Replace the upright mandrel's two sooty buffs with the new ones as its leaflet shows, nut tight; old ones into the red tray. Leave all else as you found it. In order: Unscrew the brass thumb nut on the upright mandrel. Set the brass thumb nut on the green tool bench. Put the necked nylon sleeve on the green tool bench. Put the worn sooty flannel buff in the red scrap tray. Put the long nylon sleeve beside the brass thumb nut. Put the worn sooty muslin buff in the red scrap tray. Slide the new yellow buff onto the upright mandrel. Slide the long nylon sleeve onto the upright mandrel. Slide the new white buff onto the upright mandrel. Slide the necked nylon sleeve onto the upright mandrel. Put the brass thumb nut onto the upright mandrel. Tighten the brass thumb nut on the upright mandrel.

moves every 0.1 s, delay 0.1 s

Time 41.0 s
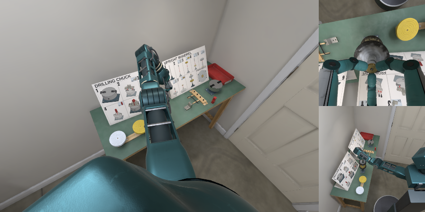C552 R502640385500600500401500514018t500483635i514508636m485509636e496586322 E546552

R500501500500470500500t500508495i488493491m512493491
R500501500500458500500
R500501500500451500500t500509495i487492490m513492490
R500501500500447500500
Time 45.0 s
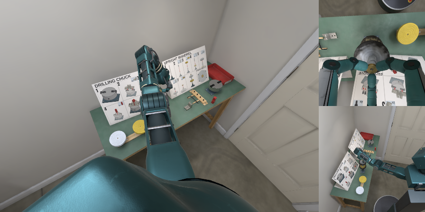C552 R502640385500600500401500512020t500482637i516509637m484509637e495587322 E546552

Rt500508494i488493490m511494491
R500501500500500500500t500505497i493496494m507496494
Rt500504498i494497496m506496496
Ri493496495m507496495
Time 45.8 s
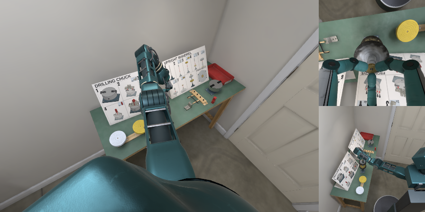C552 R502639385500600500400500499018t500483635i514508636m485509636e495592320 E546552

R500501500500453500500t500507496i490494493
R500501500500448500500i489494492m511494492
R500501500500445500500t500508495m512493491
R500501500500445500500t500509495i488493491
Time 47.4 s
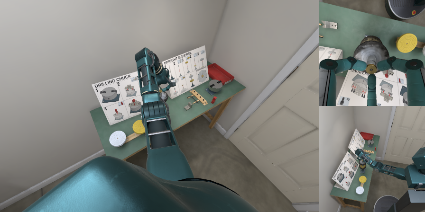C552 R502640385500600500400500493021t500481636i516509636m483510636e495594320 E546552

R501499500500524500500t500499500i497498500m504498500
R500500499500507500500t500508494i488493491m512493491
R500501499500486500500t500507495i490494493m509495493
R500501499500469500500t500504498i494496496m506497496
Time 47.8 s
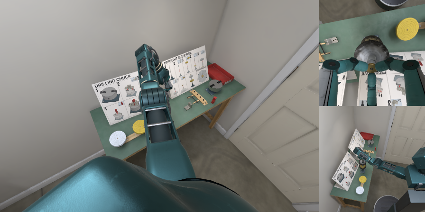C552 R502639385500600500400500507018t500483635i515508636m485509636e496589321 E546552

R500501499500456500500i493496495m506496495
R500501499500449500500m507496495
R500501499500446500500t500505497
R500501499500445500500i492495494m508496494
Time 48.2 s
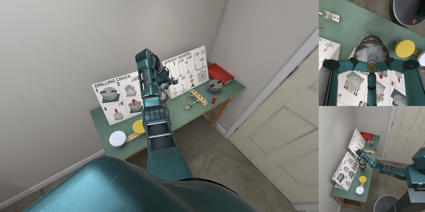C552 R502639385500600500413500451018t500483636i514508636m485509636e496602316 E546552

R500501499500445500500m509495494
R500501499500445500500m508495494
R500501500501460500500t500502499i496498498m504498498
Rt500499500i501500500m499500500
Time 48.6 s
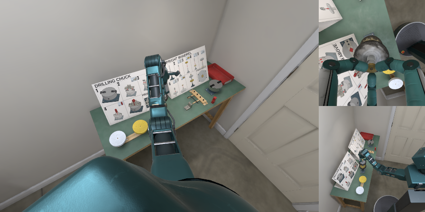C552 R502639385500600499474500403018t500483636i514508636m485509636e503613310 E546552

R500501499501511500500
R500502500500535500500t500498500i502501500m498501500
R499501500500549500500t500497500i503502500m497502500
R500501500500554500500t500496500i504502500m496502500
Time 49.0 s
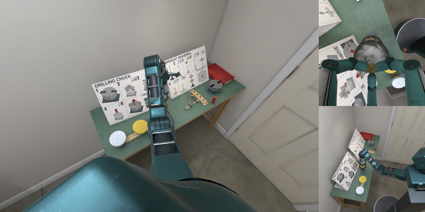C552 R502640384500600500440500420022t500480636i516509636m483510636e500610312 E546552

R500499500500554500500t500496500
R500499501500554500500t500501501i499500500m500500501
R500499501500550499500t500506501i496498500m504498500
R500499501500544499500
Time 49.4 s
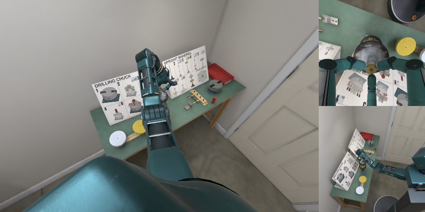C552 R502640385500600500401500484024t500480636i517510636m482510637e496597318 E546552

R500499500500534500500t500505500i496498500m504497500
R500500500500518500500t500502498i496498498m504498498
R500501500500498500500t500503497i495497496m505497496
R500501500500478500500t500502498i496498497m504498497
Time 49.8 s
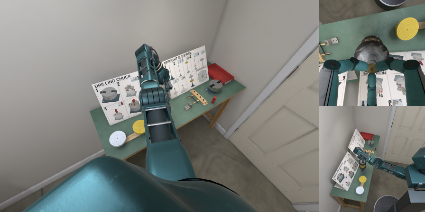C552 R502639385500600500401500514019t500483636i515509636m485509636e495586322 E546552

R500501500500463500500
R500501499500453500500
R500501499500448500500
R500501499500446500500
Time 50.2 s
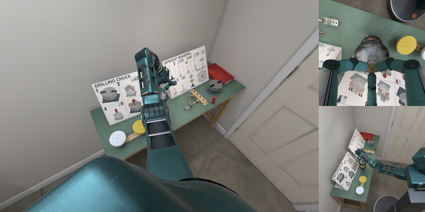C552 R502639385500600500412500453018t500483636i515508636m485509636e497604315 E546552

R500501499500445500500
R500501499500444500500
R500501500501449500500t500501499i498499499m502499499
R500501500501468500500t500501500i499500500m501500500
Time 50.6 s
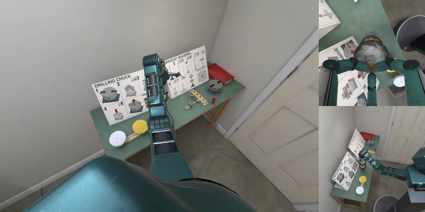C552 R502639385500600499468499405018t500482636i515508636m485509636e502612310 E546552

R500501500501493500500t500499500i501500500m499500500
R500502500500521500500t500498500i502501500m498501500
R500502500500542500500t500497500m498501500
R500501500500552500500t500497500i503502500m497502500
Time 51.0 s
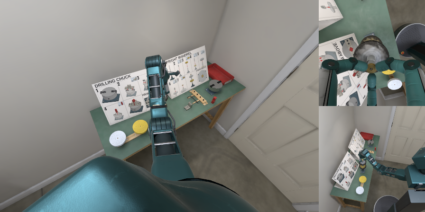C552 R502640385500600500458500409021t500481636i515509636m484509636e502613310 E546552

R500499500500554500500t500497500i503502500m497502500
R500499500500554499500i503502500
R499499501500553499500t500504501i497498501m503499501
R499499501500548499500t500505501
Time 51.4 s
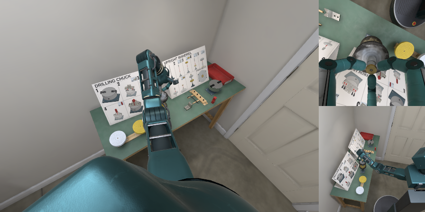C552 R502640385500600500404499474026t500479636i518511636m481511636e496599317 E546552

R500499501500542500500t500505500
R501500500500527500500t500499500i496498500m504497500
Rt500507495i490494492m510494493
R500500500500490500500t500512491i483490485m516491486
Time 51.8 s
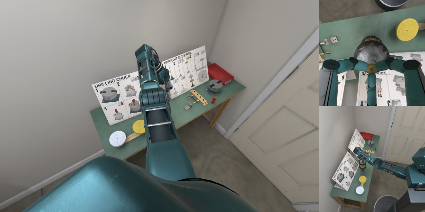C552 R502639385500600500401500514018t500482636i514508637m485509637e495586322 E546552

R500500500500472500500t500510493i486492488m514492488
R500500500500459500500t500510494i485492488m515492488
R500500500500451500500t500511493
R500500499501447500500i484491487m516491487
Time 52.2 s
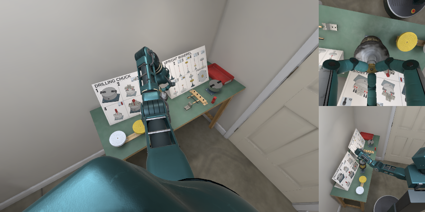C552 R502639385500600499407499463018t500483635i514508636m485509636e496601316 E546552

R500500499501446500500i483491486m516491486
R500500499500446500500t500512492m517490485
R500500499500446500500i482490485m518490485
R500500500500457500500t500507496i490495493m510495493
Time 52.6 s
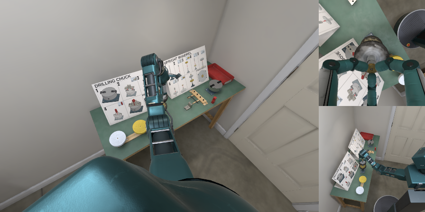C552 R502639385500600500460500409018t500483635i514508636m485509636e501612310 E546552

R500500500500478500500t500500501i499500500m501500500
R500500499500506501500t500499500i501500500m499500500
R500501499500532501500t500498500i502501500m498501500
R499501500500548500500t500497500i503502500m498501500
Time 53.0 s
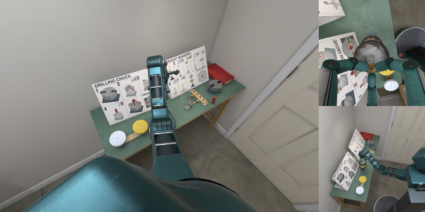C552 R502639385499600500459500409020t500481635i515509636m484509637e501612311 E546552

R500501500500553499500t500497500i503502500m497502500
R500500500500554499500t500496500i503502500m497502500
R500499500500554500500t500498500i503502500m497502500
R500499501500551500500t500505501i496497500m504497500
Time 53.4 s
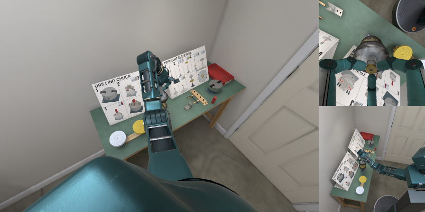C552 R502640384499600500407500463028t500477636i519511637m481511637e496602316 E546552

R500499501500545500500i496497500m505497500
R500499500500537499500
R501499500500521499500t500501499i498499498m502499498
R500500499500508500500t500511492i485491488m515492488
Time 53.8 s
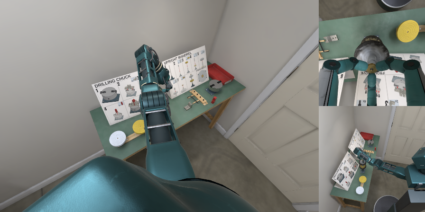C552 R502639385501600500401500514019t500482637i515509637m484509637e495586322 E546552

hold
Rt500508495i489493492m512493492
Ri488493491m512493491
Rt500508494m513492490
R500501500499495500500t500509494i487492490
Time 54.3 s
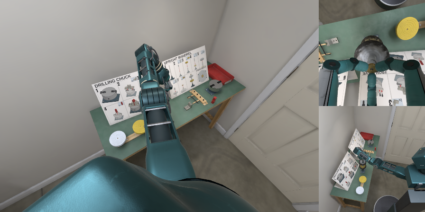C552 R502639385500600501401500515018t500483636i515508636m485509636e495586322 E546552

R500501500500480500500m514492489
R500501500500465500500t500510493i486492489m515491489
R500501499500455500500i485491488m515491488
R500501499500449500500
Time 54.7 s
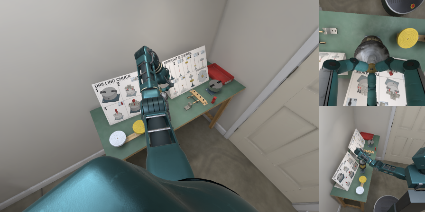C552 R502639385500600500404500473018t500483636i515508636m485509636e496599318 E546552

R500501499500446500500t500511492i484491487m517490487
R500501499500445500500
R500501499500445500500t500512492i483490486m518490486
R500500499501448500500t500510493i485492489m515491489
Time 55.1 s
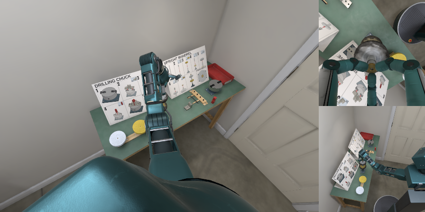C552 R502639385500600499449499414018t500483635i515508636m485509636e500611311 E546552

R500500499501465500500t500504497i494497496m506496496
R500501499500488501500t500499500i501500500m499500500
R500501499500516501500
R500501499500539500500t500498500i502501500m498501500
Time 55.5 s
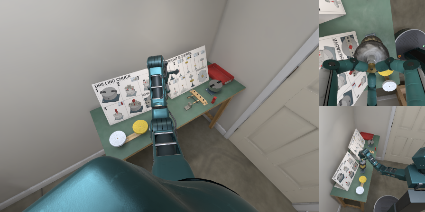C552 R502639385500600500468500405019t500482635i515509636m485509636e502613310 E546552

R499501500500551500500t500497500i503502500m497502500
R500500500500554500500t500496500i504502500m496502500
R500499501500554499500t500496500
R500499501500553499500t500502501i499499501m502499501
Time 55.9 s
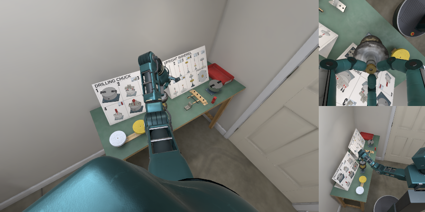C552 R502639384499600500412499452027t500478635i518511636m481511636e497604315 E546552

R500499501500549499500t500505501i497498501m504498501
R500499501500544500500t500505501i496498501
R500499500500531500500t500504500i496497500m505497500
R500500499500515500500t500504497i493496495m507496495
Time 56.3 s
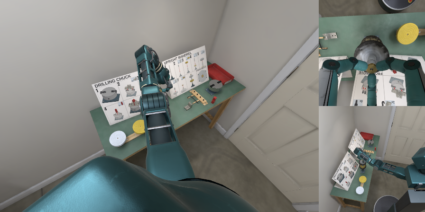C552 R502639385500600500401500511019t500482637i515509637m484509637e496587322 E546552

R500501500500494500500t500506495i490494492m510494492
R500501500500474500500t500503497i495497496m506496495
R500500500500460500500t500502499i496498498m505497497
R500500500500452500500i496497497m505497496
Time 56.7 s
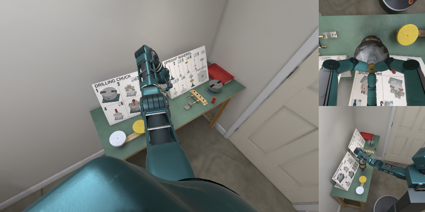C552 R502639385500600500400500492018t500483635i514508636m485509636e496592320 E546552

R500501499500447500500t500503498
R500501499501445500500
R500501499501446500500
R500501499500446500500i495497496m506496496
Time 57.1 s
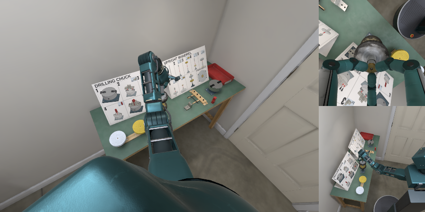C552 R502639385500600500440500420018t500482635i514508636m485509636e499610312 E546552

R500500500500454500500t500502499i497498498m504498498
R500500500501473500500t500501500i499500500m501500500
R500501500501499500500t500499500i501500500m499500500
R500501500500526501500t500498500i502501500m498501500
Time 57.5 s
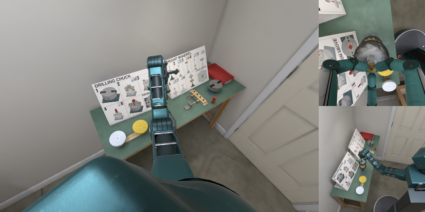C552 R502639385500600500474500403018t500482635i515508636m485509636e502613310 E546552

R500501500500545501500t500497500m498501500
R500501500500553500500t500497500i503502500m497502500
R499499500500554499500t500496500i503502500m497502500
R500499500500554499500t500498500i503502500
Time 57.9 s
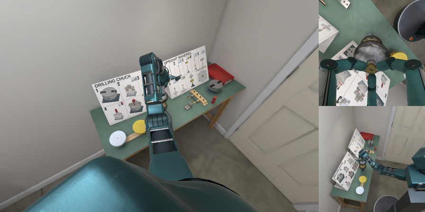C552 R502639384499600500418500442026t500478635i518510636m482510636e498606314 E546552

R500499501500552500500t500505501i496498500m504498500
R500499501500547500500i496498500m504498500
R500499501500540500500m504498500
R501500500500524499500t500499500i500500501m501500500
